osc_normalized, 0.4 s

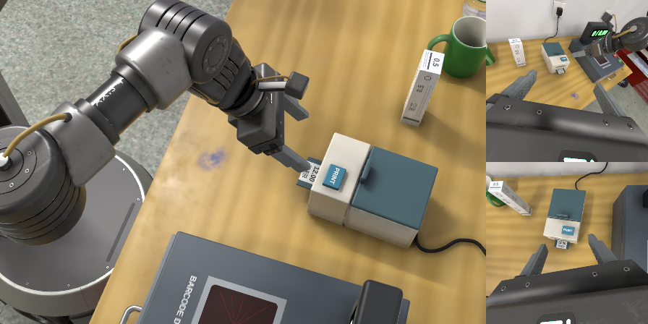R 665 -82 206, 57 17 -80, 28 -96 0, 78. L 510 145 328, 62 -60 -51, -63 -77 13, 110. Camera 746 -569 997, -16 47 -87, 95 31 -1

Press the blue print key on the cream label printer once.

[-0.255, -0.076, 0.172, -0.004, 0.011, 0.000, -1.00, 0.000, 0.000, 0.000, 0.000, 0.000, 0.000, -1.00]
